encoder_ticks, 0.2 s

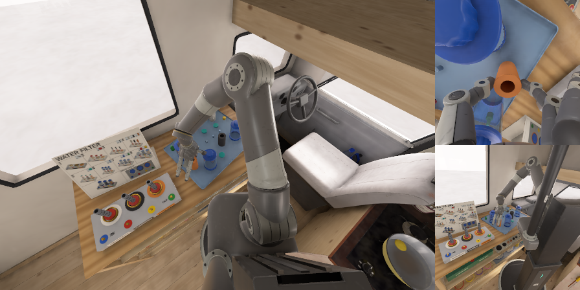R joints -8 44 36 117 -56 39 -90, 430 290 96, 0 0 -100, -91 42 0, 49, tips 0 -37 176, 30 125 157, 0 36 178, -30 122 160. Torso joints 841. Base. Camera 10 154 897, 55 -2 -84, -5 -100 0
1959,2546,2452,3382,1410,2494,1028,49,0,-37,176,30,125,157,0,36,178,-30,122,160,841,0,0,2048

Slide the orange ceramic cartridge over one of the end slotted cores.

1959,2545,2453,3382,1410,2495,1028,32,0,-28,174,30,120,161,0,20,174,-30,120,161,841,0,0,2048
